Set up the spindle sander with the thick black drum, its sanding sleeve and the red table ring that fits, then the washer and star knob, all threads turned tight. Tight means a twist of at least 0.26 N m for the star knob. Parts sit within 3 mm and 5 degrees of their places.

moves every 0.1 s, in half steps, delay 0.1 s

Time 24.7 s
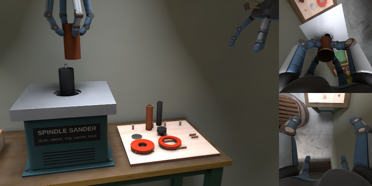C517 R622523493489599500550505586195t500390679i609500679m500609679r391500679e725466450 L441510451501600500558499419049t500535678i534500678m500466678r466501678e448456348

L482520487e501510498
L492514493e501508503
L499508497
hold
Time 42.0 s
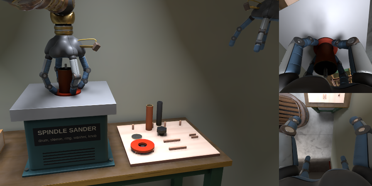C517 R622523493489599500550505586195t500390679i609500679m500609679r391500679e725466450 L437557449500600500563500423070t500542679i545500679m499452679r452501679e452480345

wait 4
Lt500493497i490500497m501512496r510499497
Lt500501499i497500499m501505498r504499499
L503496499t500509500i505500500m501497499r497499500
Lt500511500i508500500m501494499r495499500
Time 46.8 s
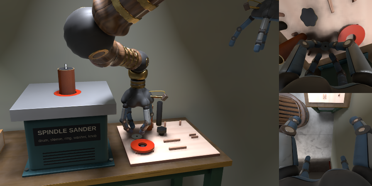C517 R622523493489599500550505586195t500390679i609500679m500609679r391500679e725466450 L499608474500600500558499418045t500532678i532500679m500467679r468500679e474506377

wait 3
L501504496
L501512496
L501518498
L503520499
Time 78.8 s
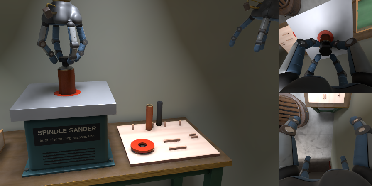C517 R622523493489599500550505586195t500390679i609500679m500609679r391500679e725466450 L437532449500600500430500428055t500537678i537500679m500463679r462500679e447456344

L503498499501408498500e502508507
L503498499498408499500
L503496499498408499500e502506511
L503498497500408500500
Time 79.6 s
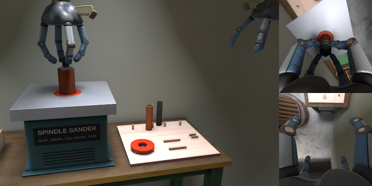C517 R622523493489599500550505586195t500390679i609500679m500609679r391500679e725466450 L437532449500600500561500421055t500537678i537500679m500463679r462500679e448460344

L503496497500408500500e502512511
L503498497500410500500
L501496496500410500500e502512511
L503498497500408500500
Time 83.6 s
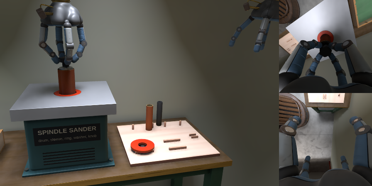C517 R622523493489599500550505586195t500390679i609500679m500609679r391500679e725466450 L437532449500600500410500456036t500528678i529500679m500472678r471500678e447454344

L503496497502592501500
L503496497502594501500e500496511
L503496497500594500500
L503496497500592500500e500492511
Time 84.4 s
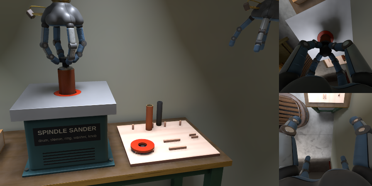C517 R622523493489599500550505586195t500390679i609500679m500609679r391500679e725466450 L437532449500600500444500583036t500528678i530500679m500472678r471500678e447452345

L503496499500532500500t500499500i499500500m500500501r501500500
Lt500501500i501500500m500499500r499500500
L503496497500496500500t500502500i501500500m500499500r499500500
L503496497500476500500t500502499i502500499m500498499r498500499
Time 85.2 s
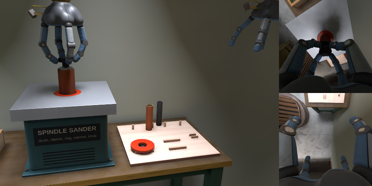C517 R622523493489599500550505586195t500390679i609500679m500609679r391500679e725466450 L437532449500600500438500578046t500533678i534501679m500467678r466500678e447452345

L503496497500408500500t500502500i501500500e502508507
L503498497500408500500
L503500499500408500500e501502509
L503500499500408500500
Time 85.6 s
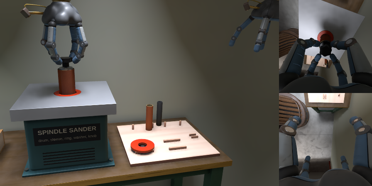C517 R622523493489599500550505586195t500390679i609500679m500609679r391500679e725466450 L437532449500600500400500510055t500537679i538500679m500463679r463500679e447453344

L503496499498408499500
L503496497498408499500e502508511
L501498496500408500500e501502509
L501496496500408500500
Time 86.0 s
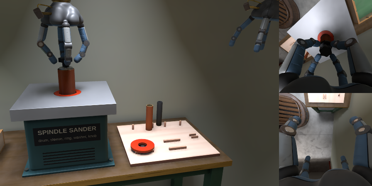C517 R622523493489599500550505586195t500390679i609500679m500609679r391500679e725466450 L437532449500600500414500449055t500537679i538500679m500463679r463500679e447455345

L503496499500408500500e502508507
L503496499500408500500
L503498499500410500500e502506507
L503498497500410500500
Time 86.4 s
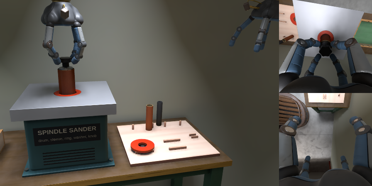C517 R622523493489599500550505586195t500390679i609500679m500609679r391500679e725466450 L437532449500600500468500405055t500537679i538500679m500463679r463500679e447456344

L503498497500408500500
L503498497500408500500e502510507
L503498499500408500500
L503496499500408500500e501506513
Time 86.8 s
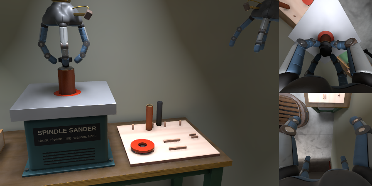C517 R622523493489599500550505586195t500390679i609500679m500609679r391500679e725466450 L437532449500600500545500411055t500537679i538500679m500463679r463500679e448458344

L503498499500408500500
L501496496500408500500e502508507
L503498497500408500500
L503498497500408500500e502510511
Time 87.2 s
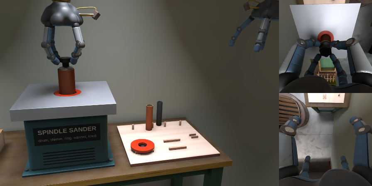C517 R622523493489599500550505586195t500390679i609500679m500609679r391500679e725466450 L436532449500600500593500462055t500537679i538500679m500463679r463500679e448460344

L503498499500408500500
L503496499500408500500e503512510
L503498497500410500500
L503498497500410500500e502512505
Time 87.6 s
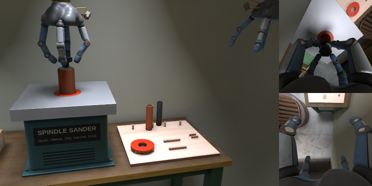C517 R622523493489599500550505586195t500390679i609500679m500609679r391500679e725466450 L437532449500600500595500532055t500537679i538500679m500463679r463500679e448462345

L503498497500408500500i499500500m500501500r501500500
L503496499500408500500t500495500i495500500m500505500r506500500e503512510
L503496499500408500500
L503498497499422502500i494500500m500505500r506500500
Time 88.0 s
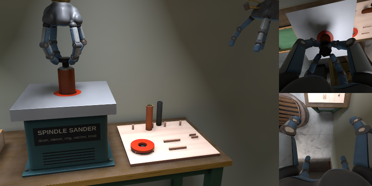C517 R622523493489599500550505586195t500390679i609500679m500609679r391500679e725466450 L437532449501600500558500581053t500536679i536500679m500464679r464500679e449464345

L503498497500460500500t500495500i494500500m500505500r506500500e502504507
L503498499500490500500i494500500m500505500r506500500
Lt500495500i494500499m500500499r506500499
Lt500498499i497500498m500504498r504500498
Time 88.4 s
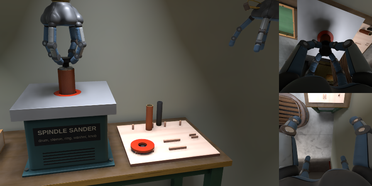C517 R622523493489599500550505586195t500390679i609500679m500609679r391500679e725466450 L437532449501600500526500597043t500531679i530500680m500469680r471500680e449466345

L503498497500516500500t500493497i489500495m500512495r511501495e499488504
L503498497502552501500t500488494i482500491m500520491r518501491e496476505
L501496496502582501500t500486493i478501489m500523489r522500489
L503496499500592500500m501521490r521499489e499488513
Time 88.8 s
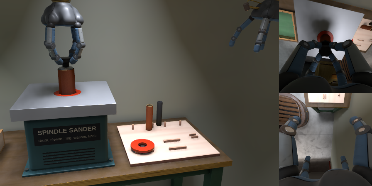C517 R622523493489599500550505586195t500390679i609500679m500609679r391500679e725466450 L437532449500600500543500590040t500530679i529499679m499470679r472500679e448463344

L503496499500592500500
L503496499502592501500e499488508
L503496499502592501500
L503496499500592500500e499490513
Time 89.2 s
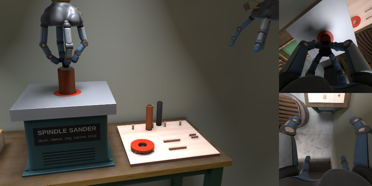C517 R622523493489599500550505587195t500390679i609500679m500609679r391500679e725466450 L437532449500600500591500541039t500529679i529499679m499470679r473500679e448460344

L503496499500594500500
L503496499502594501500e499488508
L503496499502592501500
L503496499500592500500
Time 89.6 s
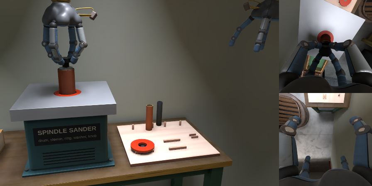C517 R622523493489599500550505586195t500390679i609500679m500609679r391500679e725466450 L437532449500600500592500462039t500529679i529499679m499470679r473500679e448457344

L503496499500592500500e500492511
L504496500500594500500i479502489r521498489
L505496498502594501500e500494506
L505496498502592501500
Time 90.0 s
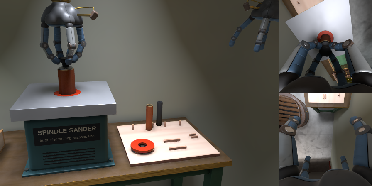C517 R622523493489599500550505586195t500390679i609500679m500609679r391500679e725466450 L436532449500600500553500415039t500529679i528500679m499471679r473500679e448456345

L505496498500592500500e500492511
L503496497500592500500
L505496498500592500500
L505496498500594500500e501498509
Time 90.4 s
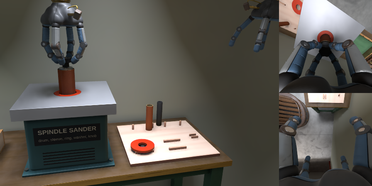C517 R622523493489599500550505586195t500390679i609500679m500609679r391500679e725466450 L436532449500600500484500401039t500529679i528500679m499470679r473500679e447455344

L503496497500594500500
L503496497500592500500t500486493i479503489m502521490r521497489e500492511
L503496497500592500500
L503496497500592500500e501498509
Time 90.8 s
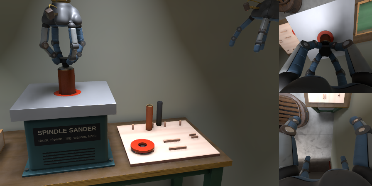C517 R622523493489599500550505586195t500390679i609500679m500609679r391500679e725466450 L436532449500600500423500436039t500529679i528500679m500470679r473500679e447453345

L503496497500592500500
L503496497500594500500e501496509
L503496497500594500500
L503496497500592500500e501496509
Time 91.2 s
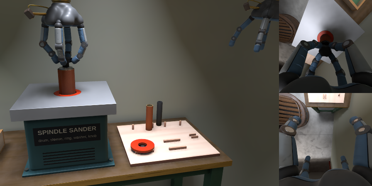C517 R622523493489599500550505586195t500390679i609500679m500609679r391500679e725466450 L437532449500600500400500502039t500529679i529500679m500470679r473500679e447453345

L503496497502592501500
L503496497502592501500e500498511
L503496497500592500500
L503496497500594500500e501498509
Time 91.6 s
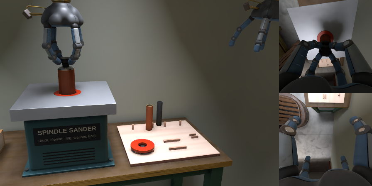C517 R622523493489599500550505586195t500390679i609500679m500609679r391500679e725466450 L437532449500600500426500567039t500529679i529500679m500470679r473500679e447452345

L501496496500584500500m500520490
L501496496500548500500
L501496496502516501500
hold
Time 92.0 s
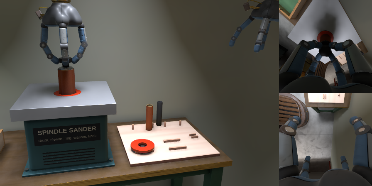C517 R622523493489599500550505586195t500390679i609500679m500609679r391500679e725466450 L437533449501600500474501597039t500529679i529500679m500470679r473500679e447452345

hold
L503496499500498500500t500490495i485501493m500515493r515498493
L503496499500496500500t500497498i496500498m500504498r504499498
L503496499500496500500t500501500i501500500m500499500r499500500
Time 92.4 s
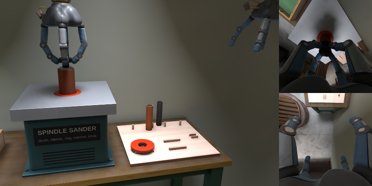C517 R622523493489599500550505586195t500390679i609500679m500609679r391500679e725466450 L437533449500600500475500597040t500529679i529500679m500470679r473499679e447452345

L501496496500490500500t500501500i501500500m500499500r499500500e500492511
L501496496500458500500t500502500i501500500m500499500r498500500
L503496497500426500500t500502500i502500500m499498500r498500500
L503498499500410500500t500506500i507500500m499494500r492501500e501506513
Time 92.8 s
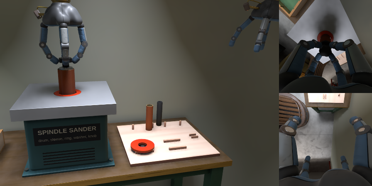C517 R622523493489599500550505586195t500390679i609500679m500609679r391500679e725466450 L437532449500600500460500592044t500532679i530500679m501468679r470499679e447451345

L503498499500408500500
L503498499500408500500t500503500m500496500e501504509
L503498497500408500500
L503496497500408500500
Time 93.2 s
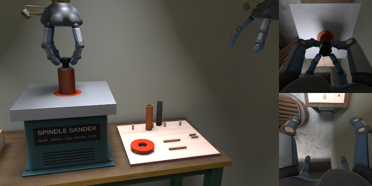C517 R622523493489599500550505586195t500390679i609500679m500609679r391500679e725466450 L437533449500600500407500536055t500537679i537500679m500463679r463500679e447452344

L503496497500408500500e501504509
L503498497498408499500r500500499
L503498499498410499500e502506511
L503498499500410500500
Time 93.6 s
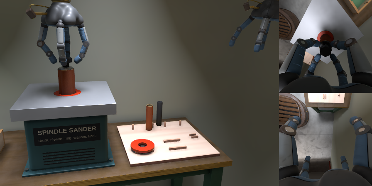C517 R622523493489599500550505586195t500390679i609500679m500609679r391500679e725466450 L437532449500600500403500475055t500537679i537500679m500463679r462500679e447453344

L503498497500408500500e501504509
L503498497500408500500
L503496499500408500500e502508507
L503498499500408500500
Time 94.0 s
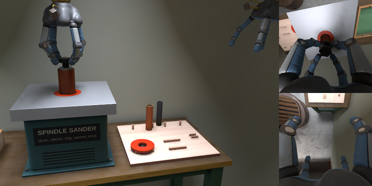C517 R622523493489599500550505586195t500390679i609500679m500609679r391500679e725466450 L437532449500600500443500418055t500537679i537500679m500463679r462500679e447454344

L501496498500408500500e501502509
L503496497500410500500
L503496497500410500500
L503498499500408500500e502512511
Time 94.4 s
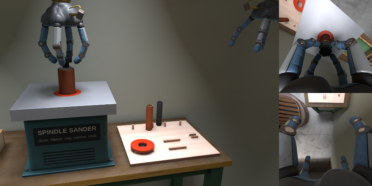C517 R622523493489599500550505586195t500390679i609500679m500609679r391500679e725466450 L437532449500600500518500402055t500537679i537500679m500463679r462500679e447456344

L501498498500408500500
L503498497500408500500e502508507
L503498497501408498500
L503496499500410500500e502506507
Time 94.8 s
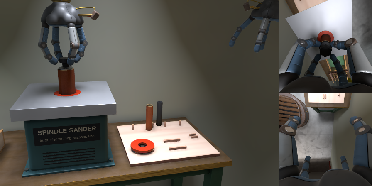C517 R622523493489599500550505586195t500390679i609500679m500609679r391500679e725466450 L437532449500600500573500431055t500537679i537500679m500463679r462500679e448457344

L503498497500410500500t500498500i498500500m500502500r501500500
L503496497500408500500t500495500i494500500m500506500r504500500e502508507
L501498496500408500500t500495500
L503498499500434500500t500495500i494500500m500506500r504500500
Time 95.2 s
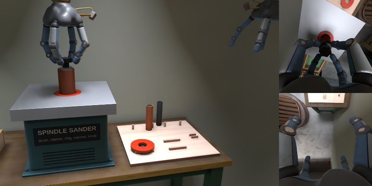C517 R622523493489599500550505586195t500390679i609500679m500609679r391500679e725466450 L437532449500600500600500495051t500535679i536500679m500464679r463500679e448459344

L503498499500472500500t500495500i494500500m500506500r504500500
L503496499500494500500t500495500i494499500m500506500r504500500
Lt500495500i499499499m500501499r504500500
L503498497t500499500i497499499m500503499r501500500
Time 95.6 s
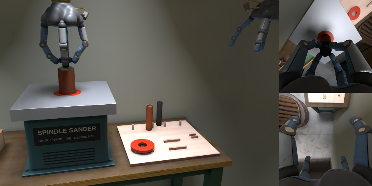C517 R622523493489599500550505586195t500390679i609500679m500609679r391500679e725466450 L437532449501600500597500525040t500529679i530501680m500470680r468500679e448460345

Lt500494497i488499495m500512495r509500496
L501498496500524500500t500489494i481500491m500519491r515500492e500490506
L503498497500564500500i482500492m500518492r514500494
L503498497502588501500t500489494i481500491m501519491r515500493
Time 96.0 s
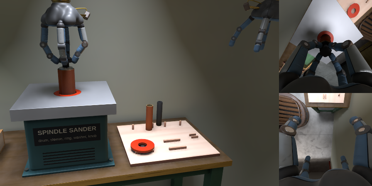C517 R622523493489599500550505586195t500390679i609500679m500609679r391500679e725466450 L437532449501600500599499511037t500528679i529501679m499471679r470500678e448459345

L503496497502594501500t500488494i480500490m502520490r517500492e499488508
L503496497500592500500t500486493i478500489m502522489r519499491
L501496496500592500500
L501496496500592500500e500494511
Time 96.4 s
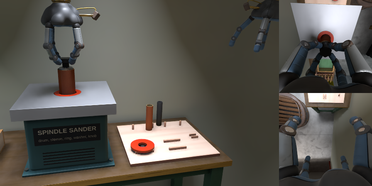C517 R622523493489599500550505586195t500390679i609500679m500609679r391500679e725466450 L437532449501600500582499443037t500528679i528501679m499471679r470500678e448457344

L501496498500564500500
L503496499500526500500
hold
Lt500489494i482499491m502518491r515500493
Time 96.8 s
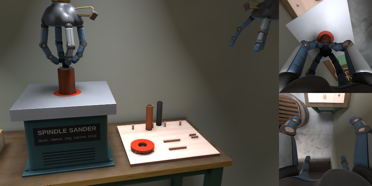C517 R622523493489599500550505586195t500390679i609500679m500609679r391500679e725466450 L437532449501600500555499417037t500528679i528501679m499472679r470500678e448457345

L503496497502500501500
L503496497502528501500t500490495i484499492m502516492r513500494
L501496496500568500500i484499493e500492511
L501496498500588500500i483499492m502517492r514499494
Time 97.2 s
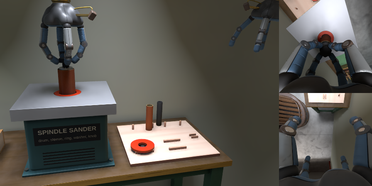C517 R622523493489599500550505586195t500390679i609500679m500609679r391500679e725466450 L437533449501600500533500406037t500528678i529501679m499471679r470500678e447456344

L503496499500592500500t500488495i481499491m502519491r516499493e501494509
L503496499500594500500t500487493i479499489m502521489r518499491
L503496499501594503500t500486493i478499489m503522489r519499491e500494511
L503496499502590501500
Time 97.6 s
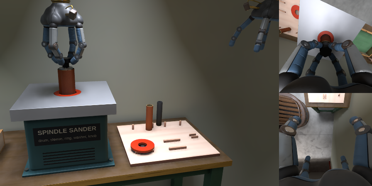C517 R622523493489599500550505586195t500390679i609500679m500609679r391500679e725466450 L437533449500600500463500407037t500528678i528501679m500472679r470500678e447455345

L503496499500560500500
L503496499500522500500
Lt500488494i480498490m502520490r517500492
Lt500487494i479498490m502521490
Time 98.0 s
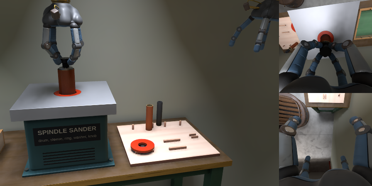C517 R622523493489599500550505586195t500390679i609500679m500609679r391500679e725466450 L437533449501600500439500420037t500528678i529501679m500472679r470500678e447455345

L503496499502504501500i478498489m502522489r519500491
L503496499502534501500e500492506
L503496499500570500500t500486493
L503496499500588500500
L503496499502592501500e500494511
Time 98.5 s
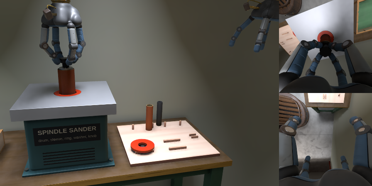C517 R622523493489599500550505586195t500390679i609500679m500609679r391500679e725466450 L437533449501600500420500440037t500528678i528501679m500472679r470500678e447454345

L503496499502592501500
L504496500502594501500
L504496500502590501500e500494511
L504496500500558500500
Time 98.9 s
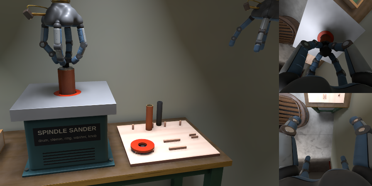C517 R622523493489599500550505586195t500390679i609500679m500609679r391500679e725466450 L436533449501600500400501507037t500528678i529501679m500472679r470500678e447453345

hold
L505496498502502501500
hold
hold
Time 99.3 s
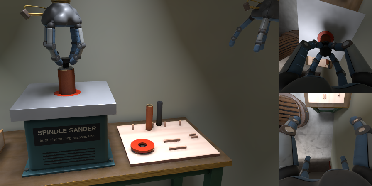C517 R622523493489599500550505586195t500390679i609500679m500609679r391500679e725466450 L436533449500600500405500532037t500528678i529501679m500472679r470500678e447452345

L503496499500536500500
L504496500500574500500
L504496500500586500500e501496509
L505496498502588501500
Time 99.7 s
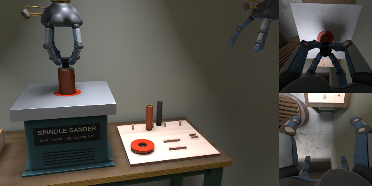C517 R622523493489599500550505586195t500390679i609500679m500609679r391500679e725466450 L436533449500600500423500563037t500528678i529501679m500472679r470500678e447451345

L505496498502588501500
L503496497501580498500i478497489m503522489e501498509
L503496497501550498500
hold
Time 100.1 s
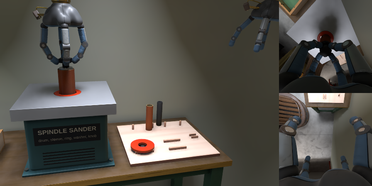C517 R622523493489599500550505586195t500390679i609500679m500609679r391500679e725466450 L436533449500600500469500595037t500528678i528501679m500472679r470500678e447451345

Lt500489495i481498491m504519491r516500493
Lt500487494i479497489m504521489r518500491
Lt500490495i483498492m503517492r514500493
L505496498500498500500t500496499i494499498m501506498r505500498
Lt500501500i501500500m500499500r499500500
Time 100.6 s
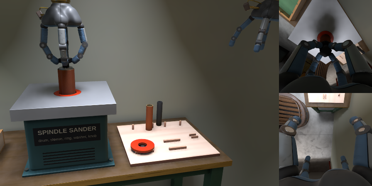C517 R622523493489599500550505586195t500390679i609500679m500609679r391500679e725466450 L436533449501600500476500597037t500528678i529501679m500471679r470500678e447451345

L503496497500496500500t500501500i501500500m500499500r499500500
L503496497500490500500t500502500i501500500m500498500r498500500
L503498497500460500500t500502499i501499499m500498499r498500499
L503498499500426500500t500505499i506499499m500494499r494500500e502508507
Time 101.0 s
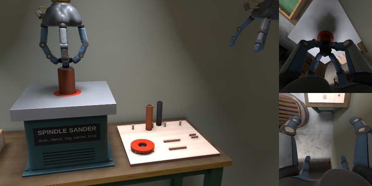C517 R622523493489599500550505586195t500390679i609500679m500609679r391500679e725466450 L437532449500600500468500595042t500530679i532502680m500469680r468500678e447451345

L503498499500410500500t500506500i507498499m500493500
L503496499500408500500r496500501e501502509
L503498497500410500500i502499500
L501496496500410500500t500501500m500499500e501506509
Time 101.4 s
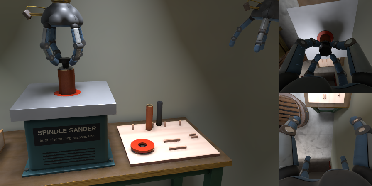C517 R622523493489599500550505586195t500390679i609500679m500609679r391500679e725466450 L437533449500600500411500547054t500536679i538500679m500463679r463500679e447452345

L501496498500410500500t500495500i495500500m500506500r504500500
L503498499500410500500i495500500r505500500e501502509
L503498497500420500500t500495500i495500500m500506500r505500500
L503496497500456500500t500495500i495500500m500506500r505500500
